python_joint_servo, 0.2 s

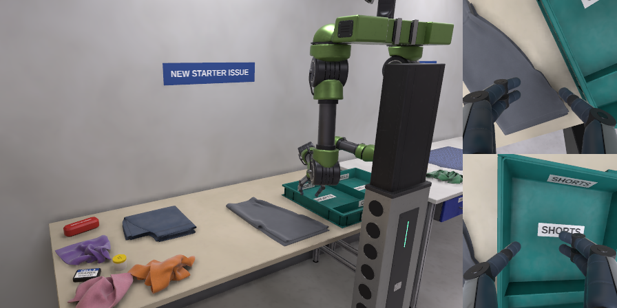R joints -7 -5 101 32 -87 84, 463 -136 150, 22 -12 -97, 16 -98 15, 60, tips 0 -39 145, 12 38 147, -12 38 147. L joints -33 -16 110 30 -87 86, 329 26 148, 23 6 -97, -54 -83 -18, 60, tips 0 39 146, 12 -38 146, -12 -38 146. Torso joints 839. Base. Camera -835 1186 815, 82 -49 -28, -51 -86 0
right.servo_j([-0.123, -0.093, 1.755, 0.553, -1.517, 1.461])
right.gripper.move(0.060)
right.move_thumb(0.000, -0.039, 0.145)
right.move_index(0.012, 0.038, 0.147)
right.move_middle(-0.012, 0.038, 0.147)
left.servo_j([-0.570, -0.276, 1.918, 0.522, -1.513, 1.497])
left.gripper.move(0.060)
left.move_thumb(0.000, 0.039, 0.146)
left.move_index(0.012, -0.038, 0.146)
left.move_middle(-0.012, -0.038, 0.146)
torso.move(0.839)
base.move(0.000, 0.000, 0.000)

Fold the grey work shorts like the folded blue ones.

right.servo_j([-0.166, -0.072, 1.728, 0.535, -1.594, 1.321])
right.gripper.move(0.063)
right.move_thumb(0.000, -0.040, 0.145)
right.move_index(0.012, 0.040, 0.147)
right.move_middle(-0.012, 0.040, 0.147)
left.servo_j([-0.404, -0.270, 1.905, 0.509, -1.619, 1.295])
left.gripper.move(0.064)
left.move_thumb(0.000, 0.041, 0.146)
left.move_index(0.012, -0.039, 0.146)
left.move_middle(-0.012, -0.040, 0.146)
